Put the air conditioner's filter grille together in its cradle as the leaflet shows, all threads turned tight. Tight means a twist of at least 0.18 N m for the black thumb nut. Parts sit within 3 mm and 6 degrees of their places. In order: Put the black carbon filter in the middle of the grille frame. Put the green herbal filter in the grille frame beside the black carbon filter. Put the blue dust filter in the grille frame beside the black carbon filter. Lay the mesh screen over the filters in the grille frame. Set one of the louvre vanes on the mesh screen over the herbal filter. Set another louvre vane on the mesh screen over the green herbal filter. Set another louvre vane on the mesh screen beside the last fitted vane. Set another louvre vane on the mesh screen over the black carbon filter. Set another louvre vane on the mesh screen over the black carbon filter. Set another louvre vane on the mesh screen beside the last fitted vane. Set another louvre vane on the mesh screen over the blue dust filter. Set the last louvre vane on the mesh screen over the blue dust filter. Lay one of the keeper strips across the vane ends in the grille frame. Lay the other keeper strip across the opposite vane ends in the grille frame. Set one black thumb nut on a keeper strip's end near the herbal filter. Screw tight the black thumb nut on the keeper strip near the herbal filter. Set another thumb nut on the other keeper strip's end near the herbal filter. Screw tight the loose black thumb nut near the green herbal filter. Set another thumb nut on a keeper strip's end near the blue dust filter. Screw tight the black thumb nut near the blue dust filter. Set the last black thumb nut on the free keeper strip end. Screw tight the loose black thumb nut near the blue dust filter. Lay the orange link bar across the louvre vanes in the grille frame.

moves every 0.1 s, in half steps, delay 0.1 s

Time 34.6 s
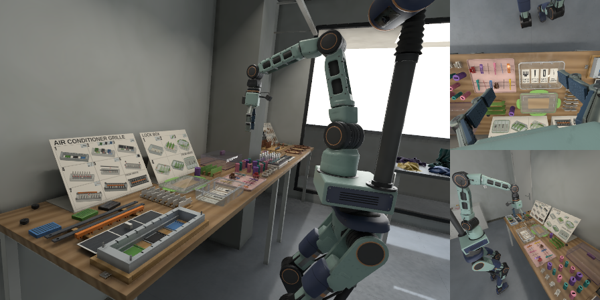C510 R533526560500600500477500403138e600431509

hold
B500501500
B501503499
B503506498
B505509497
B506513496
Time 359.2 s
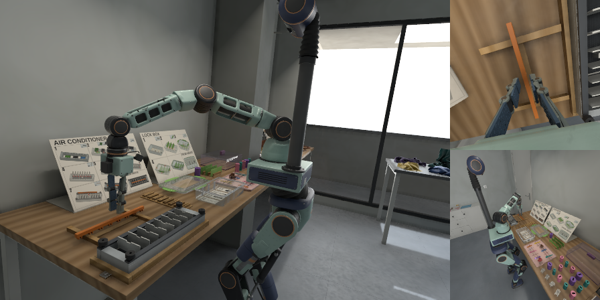C510 R413593455500600500589500455026e477493508

R495536489e495532487
R498526496501500502500
R498514501
hold
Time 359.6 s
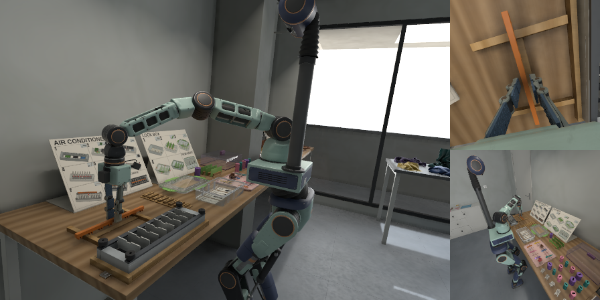C510 R412600453500600500589500455026e476500505

R500502500
hold
R500500500
R500500500500500500474
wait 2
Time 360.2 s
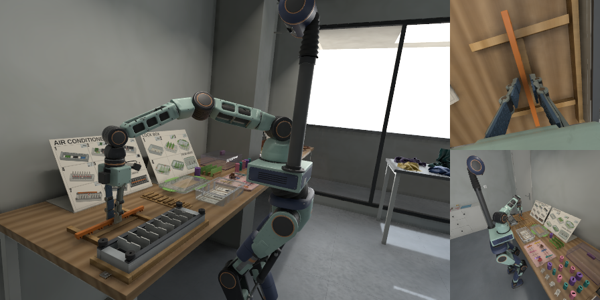C510 R412601454500600500589500455026e476500505

hold
hold
hold
hold
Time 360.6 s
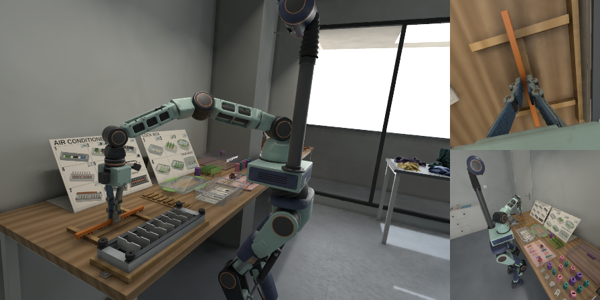C510 R412601454500600500589500455011e476500505

hold
R500488500
R502472499
R506448498
R517434493
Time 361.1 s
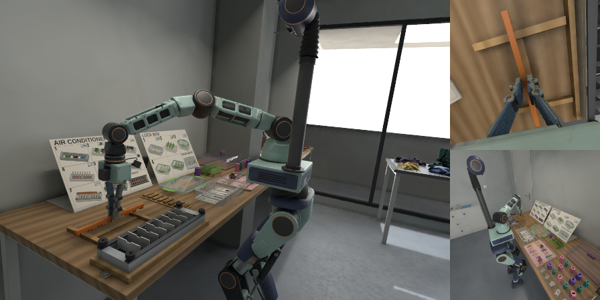C510 R412596453500600500589500455011e477498505

R547440483
R580460469
R603482462
R612494458e525444498
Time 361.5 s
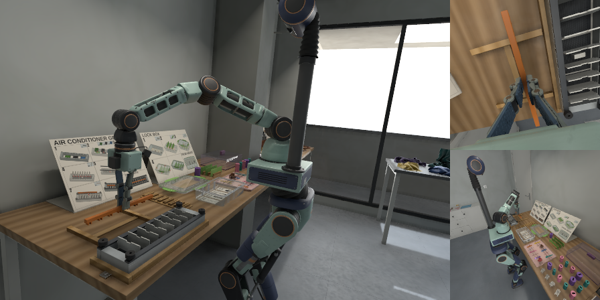C510 R424586448499600500589501455011e481484507

R614500457
R607500460
R593500464
R571500473
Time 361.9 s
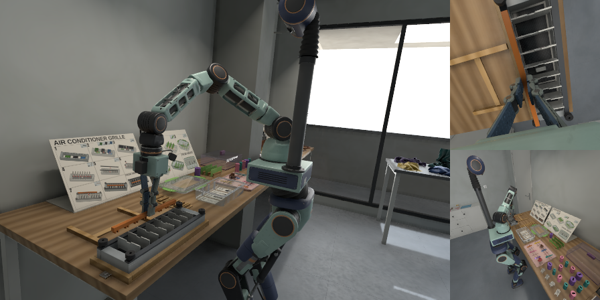C510 R448585439499600500589501455011e487473505

R543508484
R520514492
R507510497
R502502499
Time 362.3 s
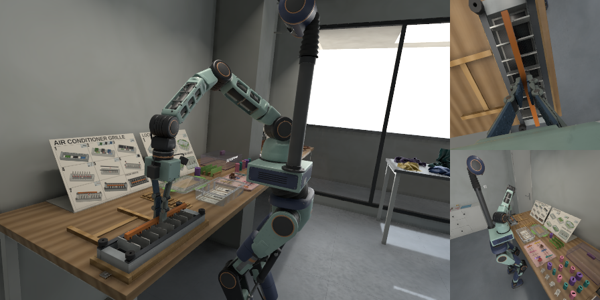C510 R457587436500600500589500455011e490470502

hold
R500500500
hold
R498506501
R498510501501502497500
R498512501
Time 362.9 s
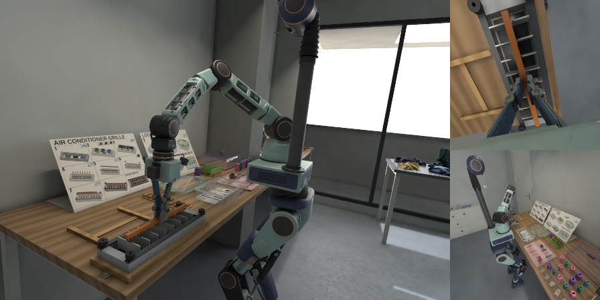C510 R457588436500600500589500455011e490470502

R500512500500500500500
R501510502
R500510500
R500510500
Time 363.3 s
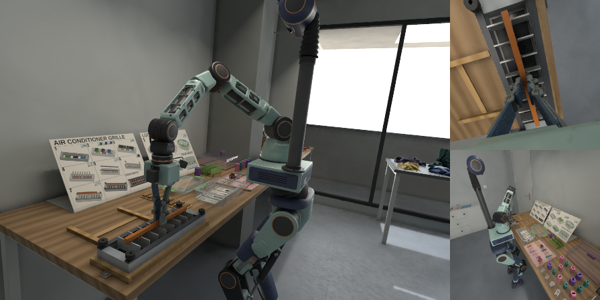C510 R456590436500600501589500454011e489472501

hold
hold
hold
hold
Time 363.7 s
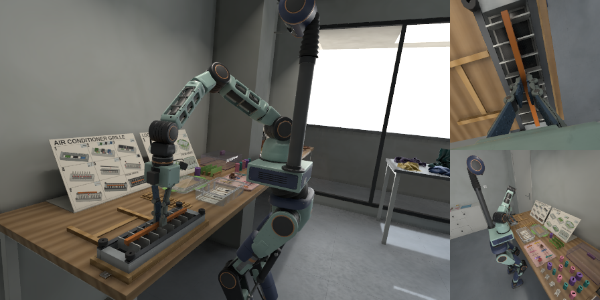C510 R456591436500600500589500455011e488472501

R500500500502500499513
hold
hold
hold
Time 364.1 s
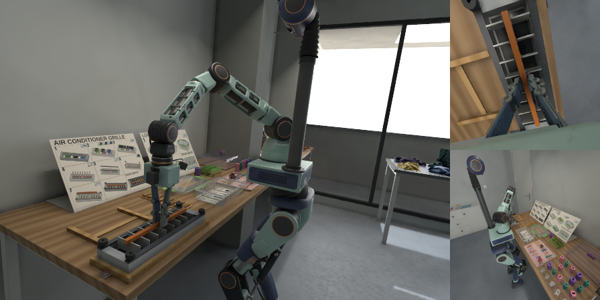C510 R456591436501600501589500454023e488472501

hold
R500494500
R500480500
R500456500
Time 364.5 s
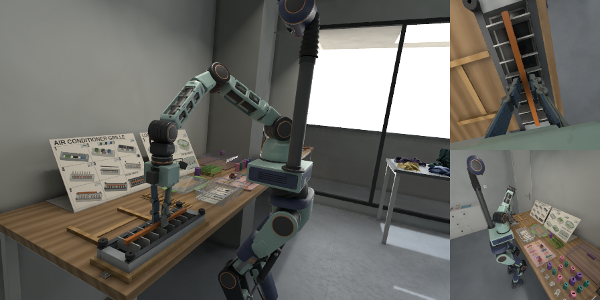C510 R456591436501600501589500454024e489472501

R500430500
R501412502
R500398500e523458525
R500400500e523464523
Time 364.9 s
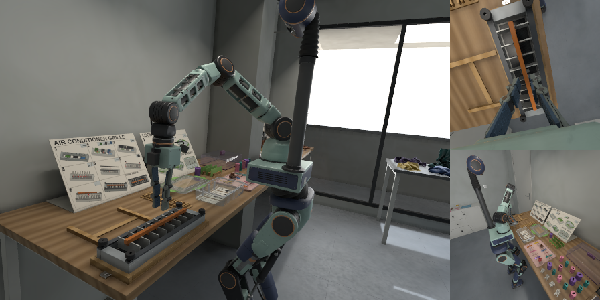C510 R456574436500600501589500454024e492465504

R500406500
R502428499
R500452500
R500476500
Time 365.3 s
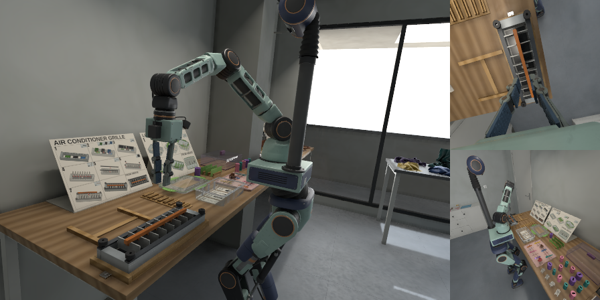C510 R457556436500600501589500454024e497458507

hold
hold
hold
hold
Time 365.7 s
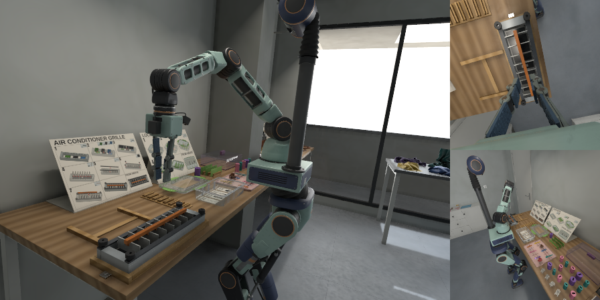C510 R457554436501600501589500454024e498457508

hold
hold
hold
hold
